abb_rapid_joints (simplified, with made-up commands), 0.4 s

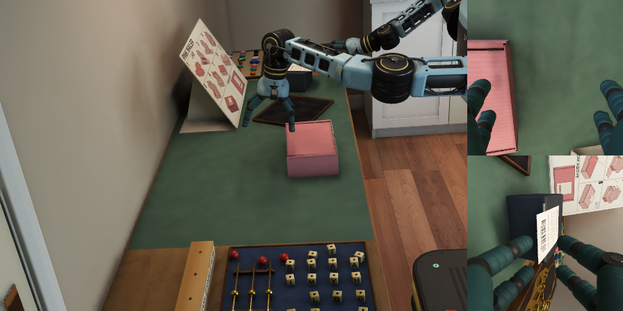R joints 61 112 -90 132 -12 -33 107, 464 -471 902, 90 -21 -37, 36 -9 93, 23, tips 18 -20 131, 19 20 131, -19 20 131, -19 -20 131. L joints 92 11 -75 47 74 -93 -144, 650 114 948, 20 1 -98, 98 3 20, 110, tips 19 63 131, 19 -63 131, -19 -63 131, -19 62 131. Torso joints 603. Base. Camera 536 1602 1640, 13 -88 -46, -99 -9 -11
T_ROB_R: MoveAbsJ [61.0,111.7,-89.9,131.9,-11.9,-33.2,106.7], v10, fine, tool0;
T_ROB_R: g_MoveTo 23.2;
T_ROB_R: Set_thumb [18.3,-19.8,130.9];
T_ROB_R: Set_index [18.6,19.6,130.8];
T_ROB_R: Set_middle [-18.6,19.7,131.2];
T_ROB_R: Set_ring [-18.6,-19.8,131.2];
T_ROB_L: MoveAbsJ [91.5,10.9,-75.1,46.7,73.5,-92.8,-144.2], v10, fine, tool0;
T_ROB_L: g_MoveTo 109.9;
T_ROB_L: Set_thumb [18.9,63.4,131.0];
T_ROB_L: Set_index [18.6,-62.7,131.4];
T_ROB_L: Set_middle [-18.6,-62.6,131.1];
T_ROB_L: Set_ring [-18.6,62.5,131.1];
Set_torso [603.3];
Set_base [0.0,0.0,0.0];

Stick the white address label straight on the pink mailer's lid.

T_ROB_R: MoveAbsJ [60.6,102.7,-89.4,123.4,-10.8,-34.1,105.5], v150, fine, tool0;
T_ROB_R: Set_index [18.6,19.9,130.9];
T_ROB_R: Set_middle [-18.6,20.0,131.3];
T_ROB_R: Set_ring [-18.6,-20.1,131.3];
T_ROB_L: MoveAbsJ [91.5,10.9,-75.1,46.5,73.5,-92.8,-144.4], v10, fine, tool0;
T_ROB_L: g_MoveTo 110.1;
T_ROB_L: Set_thumb [19.0,63.4,131.0];
T_ROB_L: Set_index [18.6,-62.8,131.3];
T_ROB_L: Set_middle [-18.6,-63.1,131.5];
T_ROB_L: Set_ring [-18.6,62.6,131.2];
